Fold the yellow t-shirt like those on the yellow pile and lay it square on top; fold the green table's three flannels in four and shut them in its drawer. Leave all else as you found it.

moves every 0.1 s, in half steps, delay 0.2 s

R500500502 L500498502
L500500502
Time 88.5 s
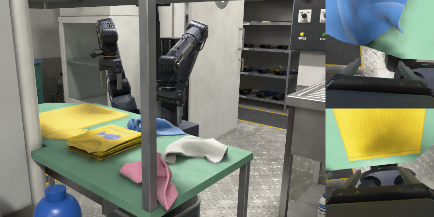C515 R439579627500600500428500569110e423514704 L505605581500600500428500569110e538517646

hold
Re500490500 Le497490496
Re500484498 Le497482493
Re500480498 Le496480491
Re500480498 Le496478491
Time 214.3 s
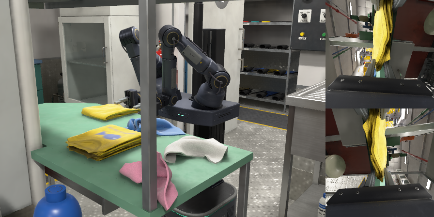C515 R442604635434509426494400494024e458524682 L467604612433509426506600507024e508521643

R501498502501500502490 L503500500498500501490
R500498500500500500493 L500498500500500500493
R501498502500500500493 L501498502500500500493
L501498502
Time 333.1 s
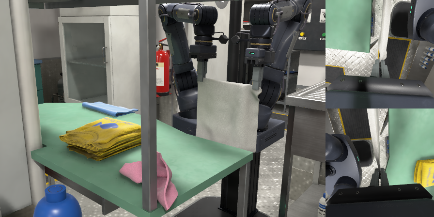C515 R534561551496600496434495425004e507495625 L576561515497600496566505575004e626493577

R481534483496498501500 L483534483496500501500
R478532480497498503500 L480530479497500503500
R477530478497500503500 L477528478497500503500
R476524474497500503500 L474524475495500504500
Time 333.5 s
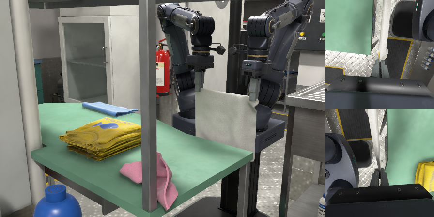C515 R532568548496600495435494425004e507496623 L573568512496600495566506575004e625493572

R474520475497500503500 L474520473
R472516474497500503500 L473516471497498503500
R470514470497500503500 L472514469497498503500
R470512468496500501500 L472512469494500502500
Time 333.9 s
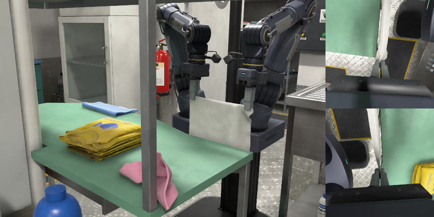C515 R525575541493600493435491425004e505499617 L567575505494600493566509575004e624495561

R470512468494500502500 L470510468
R469510471495500504500 L470508468497500503500
R470508470 L470508468495500504500
R470506468497500503500 L470506468495500504500
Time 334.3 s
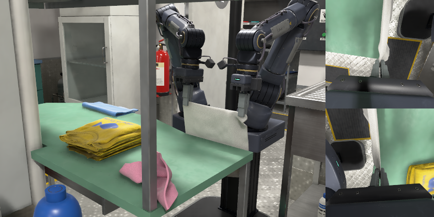C515 R519578534492599491435488425004e504501613 L560578498493599491566512575004e621498551

R467506467495500504500 L470504468495500504500
R469504466495500504500 L470504468e490518461
R470502468495500504500 L470502468495500504500e488520460
R470502468495500504500 L471502466
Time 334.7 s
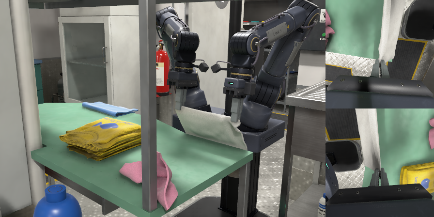C515 R513580527490599489435485425004e503504609 L554579491490599489565515574004e619500545

R468502469495500504500 L469500466495500504500
R470500468 L470500468495498504500
R470500470497500503500 L473500471
R474500473495500504500 L476502473497500503500
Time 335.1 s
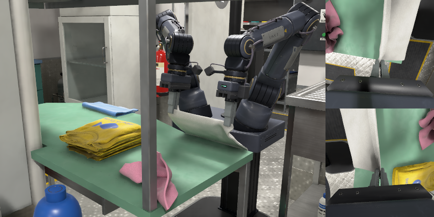C515 R506580520487598486436481426004e502507604 L547580483488598486565518574004e616504537

R477502476 L477500476495500504500
R478500480497500503500 L480498479
R481500481 L481500481496500501500
R484500484496500501500 L483500483
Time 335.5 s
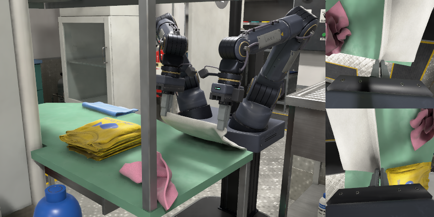C515 R500581513486598484436479426004e501511600 L541581477486598484564521574004e612507531

R485500488 L486500486
R488498489 L490498489497500503500
R491500493499500503500 L491498493
R495500498
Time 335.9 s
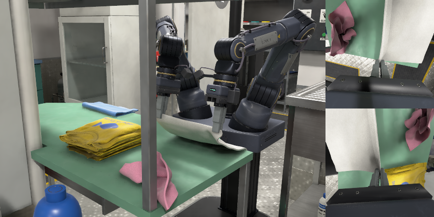C515 R496581509485597483436477427004e501513597 L537581473485597483564522573004e609509528

hold
L501498502
hold
hold
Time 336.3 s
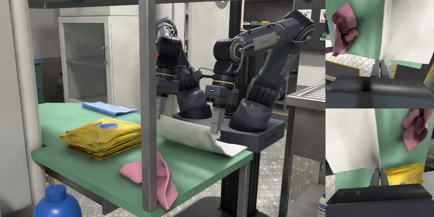C515 R495581508484597482436476427004e501514596 L536581471484597482564524573004e608510527

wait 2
Le486490509
Le475482519
Le472480523
Le472484523
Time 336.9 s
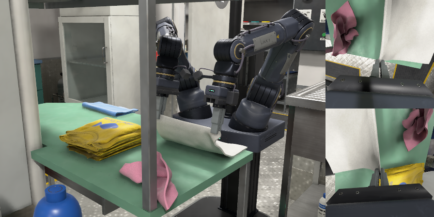C515 R495581508484597482436476427004e501514596 L536581471484597482564524573004e606508530

Le471484521
Le473486520
Le472488518
Le471490519
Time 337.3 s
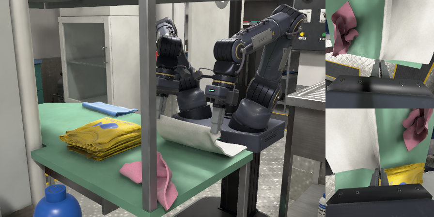C515 R495581508484597482436476427004e501514596 L536581471484597482564524573004e600504535

Le471490519
R499498503 Le468490518
Le468492518
Le468494518
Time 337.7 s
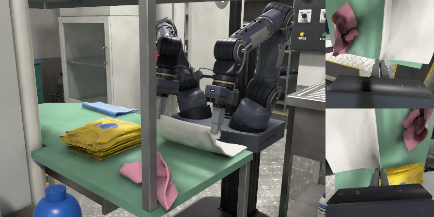C515 R495581508484597482436476427004e501514596 L536581471484597482564524573004e594501539

Le466494518
Le464496519
Le462498520
Le462500518
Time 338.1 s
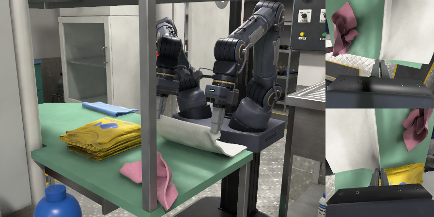C515 R495581507484597482436476427004e501514596 L536581471484597482564524573004e587500544

Le460500518
Le460502518
R502498506498500501500 L502498506498500501500
R505498509495500504500 L506498511496500501500
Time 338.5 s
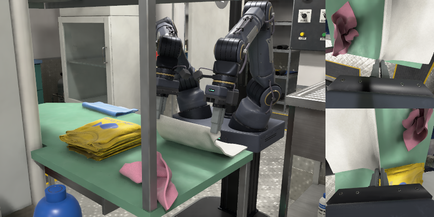C515 R495581508484597482436476427004e501514596 L536581471484597482564524573004e582500547

R508494512493498505500 L511494513493498505500
R512494515493498505500 L512494517492498507500
R513494519490500508500 L516494520490500508500
R516494520488500508500 L518496521490500508500
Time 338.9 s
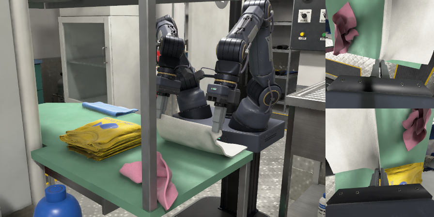C515 R496581509482596479437472427004e501512598 L538581473482596479563528573004e581498551

R517494524488498508500 L519496525488498508500
R518498526489498510500 L520496527486498509500e543484532
R520500527487498511500 L523498530487498511500e547486530
R522502526487498511500 L525502529487498511500
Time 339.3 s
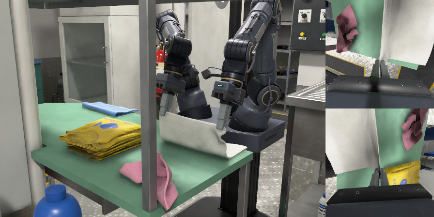C515 R500580513476593471440462429004e503506605 L542581478476593471560538571004e590494556

R519504525487498511500 L523506530487498511500
R519508525487498511500 L523508528487498511500
R520510527487498511500 L523508528484498510500
R520508527485498512500 L525508529484496510500
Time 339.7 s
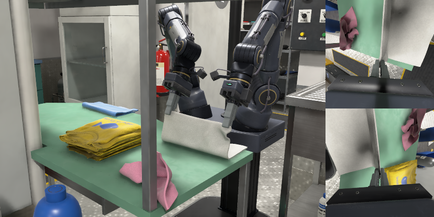C515 R505582519468586461445450433004e509500613 L547582484468586461555551567004e605492563

R520510527485498512500 L523510530487496511500
R519512525487498511500 L521512529487498511500
R516518522487498511500 L519518525487498511500
R514518521486498509500 L516520522487498511500
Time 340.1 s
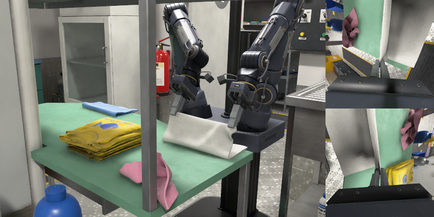C515 R509585524462579452451438438004e515497617 L552585490462579451549562562004e617492566

R513520519484498510500 L516520520484498510500
R513522519485498512500 L516520522484498510500
R513524519487498511500 L518522521486498509500
R513524519487500511500 L516522520486500509500e450496503
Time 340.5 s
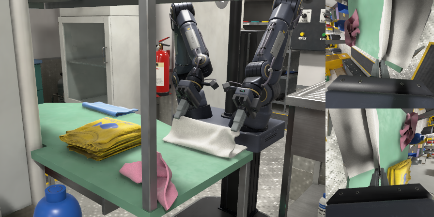C515 R512589528457570443457428445004e522496617 L556590494457570443543572555004e612491571

R512524517486500509500 L513524519488500508500
R512524517488500508500 L513526519490498508500
R510522516491500505500 L512522517492498507500
R507520514493500505500 L510518516493500505500
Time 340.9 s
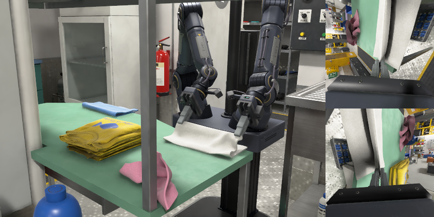C515 R515595531453561437463421451004e530497614 L559595498453562437537579549004e601490570

R507516513495498504500 L508516512495500504500
R507512508495498504500 L508512510495500504500
R504506505 L503506508
R501502504
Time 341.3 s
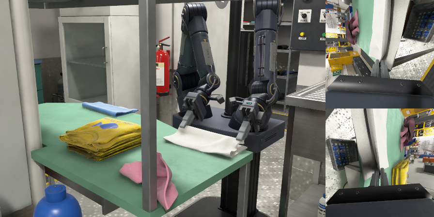C515 R517599533452558434466418454004e533498612 L561599500452558435535581547004e594491566

L501498502
hold
hold
hold
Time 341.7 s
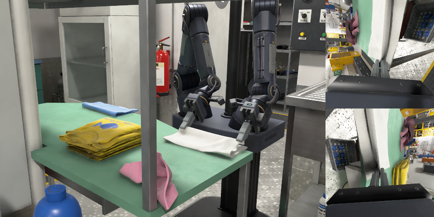C515 R517599533452557434466418454004e533499611 L561599501451557434534582546004e592492564

R502496506 L505498509
R505496507500502500510 L509496514500500500510
R504494505500500500506 L508494512500500500505
R501492502500500500514 L505492507500500500513
R496492499 L501490502
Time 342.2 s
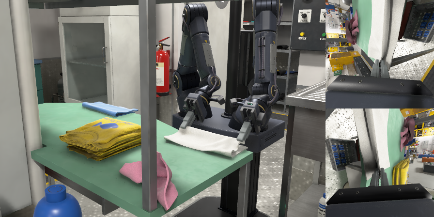C515 R518599534451557434466418454004e533498612 L562599502451558434535582546004e595491566

R497490499498500501518 L499490498498498501516
R497490499 L497488497
R497490499500500500519 L496488499500500500505
R497492499 L497490499
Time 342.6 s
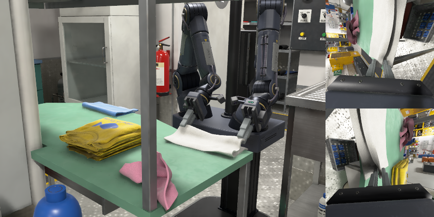C515 R517597533451557434466418454020e533498613 L562598502452557434534582546027e598491568

R498494501 L497492499
hold
hold
R501498502
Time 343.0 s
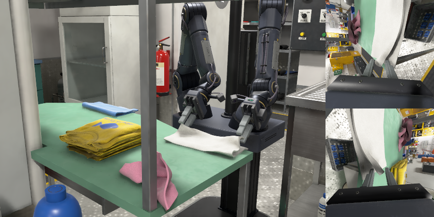C515 R517596533451557434466418454031e532498613 L562596501451557434534582546032e600490569

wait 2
Le527502493
Le552504484
Le559506481
Le553508483
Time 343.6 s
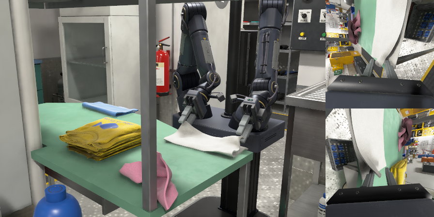C515 R517596533451557434466418454031e532498613 L562596501452557434534582546032e602490569

Le547508483
Le542510485
Le534508488
Le526508491
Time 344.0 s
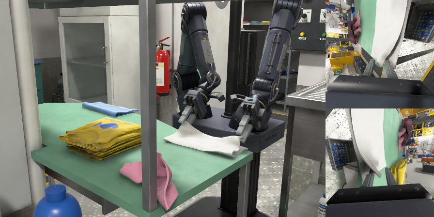C515 R517596533451557434466418454031e532497613 L562596501451557434534582546032e616492564

Le519506493
hold
Le509504497
hold
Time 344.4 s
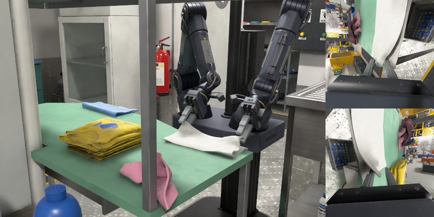C515 R517596533451557434466418454031e532498613 L562596501451557434534582546032e620493563

hold
Le508502497
hold
hold
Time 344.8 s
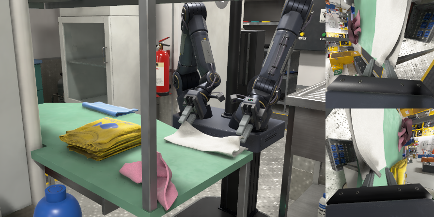C515 R517596533451557434466418454031e532498613 L562596501451557434534582546032e621494562

hold
hold
Le508502497
hold
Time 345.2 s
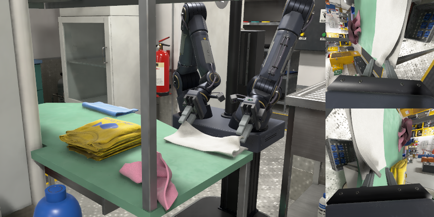C515 R517596533451557434466418454031e532498613 L562596501451557434534582546032e622494562

hold
hold
hold
hold
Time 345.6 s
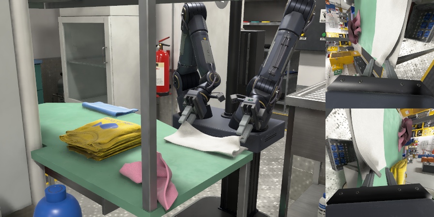C515 R517596533451557434466418454031e532498613 L562596501451557434534582546032e623494562

hold
R506500511503500497500 L506500511501500497500
R513500519507500495500 L512500517507500495500e516498522
R523500528511500494500 L519500525510500492500e516496541
R527502535512500492500 L528502532513500489500
R528500537513500489500 L531502540516502486500
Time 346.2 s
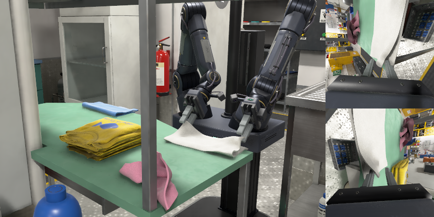C515 R518596534452560435464420452031e532497615 L563596503452559435535581547032e624494563

R527498535515500488500 L527498535517500488500
R520496527517500488500 L518494526517500488500
R512492517515500488500 L512490517515500488500
R509490514515500488500 L509488514516500490500
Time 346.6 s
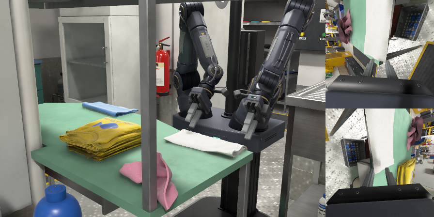C515 R524596542457569442459428444031e529495620 L568597509457569442542572556032e627493576

R509490514516500490500 L509490514516500490500
R508492512512500492500 L508494512512502492500
R505494509509500495500 L505494509506500494500
R504496505 L504496505503500497500
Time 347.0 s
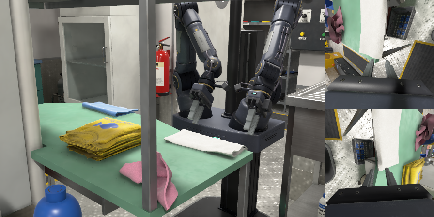C515 R527594545464580452452440436031e522493624 L571594513464580452548560564032e618491589

hold
hold
hold
hold
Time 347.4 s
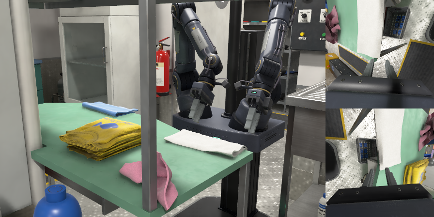C515 R528594546466582454452443434031e522493625 L572594513466582454549558565032e616491590

hold
R498500501
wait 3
R497496503501500497500 L494496500497502499500
R494492506 L489492498495506498500
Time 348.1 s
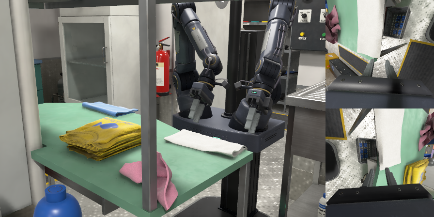C515 R528594546465582454452442434031e522493624 L572594513466582454549558565032e617491590

R489490510503500497500 L486488496492508496500
R488490515505500496500 L483486495488510496500
R484486516505500496500 L481482494485512493500
R483484517507502495503 L476480492484514491500
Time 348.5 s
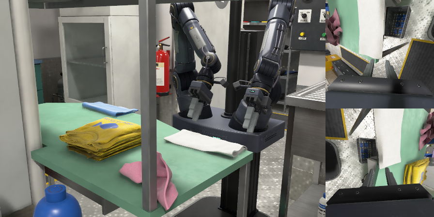C515 R526593547467583456450445433031e518493627 L569592512465580451553560560032e616491591

R479482518508502493500 L471478489482516491500
R479480518508500493500 L469476490480518492500
R478478523510500492500 L466474489478520491500
R476478523510500492504 L466472487478520491500
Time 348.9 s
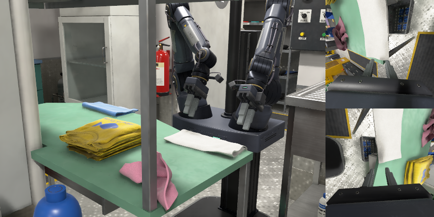C515 R522589551471587460447451431031e513492633 L564588510464576445563563546032e613491592

R473480524510500492500 L464470487477520489500
R473482524510502492500 L462472488477520489500
R472484523509502495500 L462478488477520489500
R471486521509500495500 L462482488476518487500
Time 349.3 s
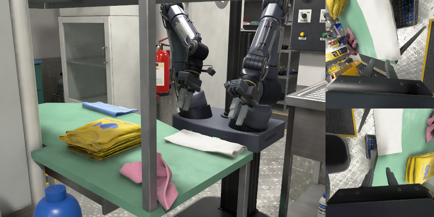C515 R517585555476591466445458427035e509492638 L557583507462570439572563527032e610490593

R467492522507500495500 L461490491475514483500
R466494523507500495503 L460498495474510481500
R466496523507500495500 L458504496475510483500e415510517
R467496520507500495500 L458504494475510483500e416516515
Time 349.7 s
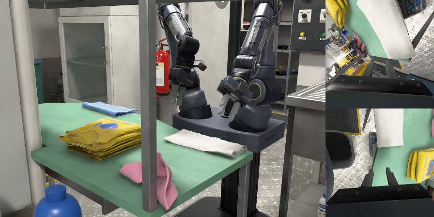C515 R511583559480594472443465425035e506492644 L548579504460562433581558506032e601490594

R467496520507500495500 L458504494474510481500e412522522
R467496522505500496503 L458502496476510481500
R467496522505500496500 L458502496476510481500
R466496523507500495500 L458502494474510481500
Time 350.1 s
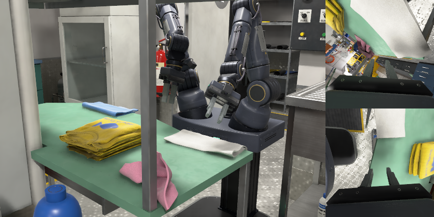C515 R502582564484596477442472424039e503493649 L537581503463552423589544487032e576496601

R465496521507500495500 L458504494475510483500
R467496520507500495500 L456504494475510483500
R469496521507502495500 L460502495475508483500
R471496521505502496500 L463500496477508483500
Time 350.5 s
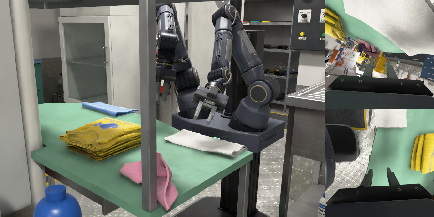C515 R495581569487597481441477422039e503493651 L529582502464544418592530475032e562503607

R474496518506500498500 L467502497479508484500
R477496514506500498503 L471502495483506487500
R483498512 L475502496486506490500
R484498510501500497500 L478500497487506492500
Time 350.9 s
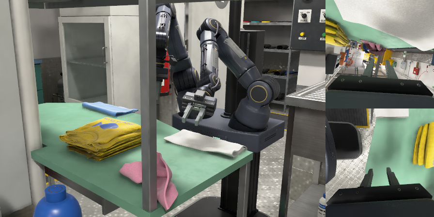C515 R488581573490599486440483422039e502493653 L519582500464532413593511465032e547520616

R488496508504500499500 L485500499489504493500
R490496508 L487500500492502494500
R495500504502500499500 L494498500497502497500
R501500502
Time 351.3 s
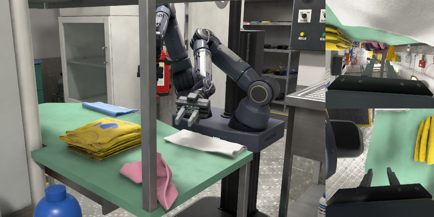C515 R484580575492599489440486421042e501494654 L514583500463527411592501462032e542528619

L504498499500500500500
hold
hold
L503500501
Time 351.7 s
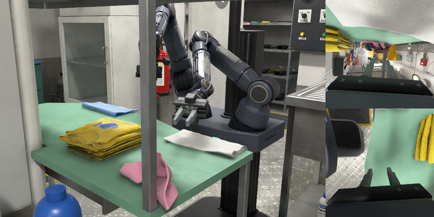C515 R484580576492599489440486421042e501494654 L513583500462526411592500461032e542528619

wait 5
R504498501 L504498499
R506498498
hold
hold
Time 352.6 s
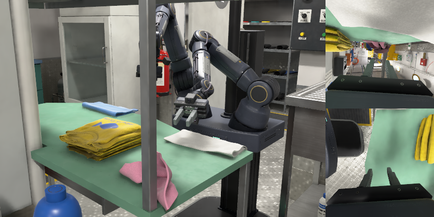C515 R484580576492599489440486421042e501494654 L514583500462526411592500461032e542528619

R503498501
B501500500
B509500500
L502500499 B524500499
B538500499
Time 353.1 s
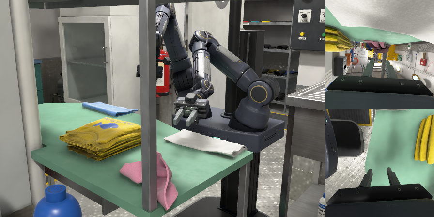C515 R484580575492599489440486421042e500494653 L513582499462526411592500461032e541528618

B547500499
B550500499
B544500499
B530500499
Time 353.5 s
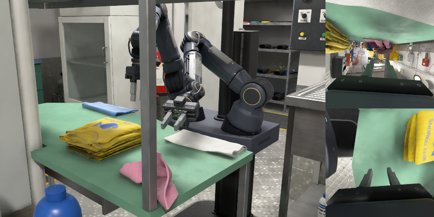C515 R472580563492599489440486422042e491494643 L501583487462526411592500461032e532528608

B515500499
hold
hold
hold
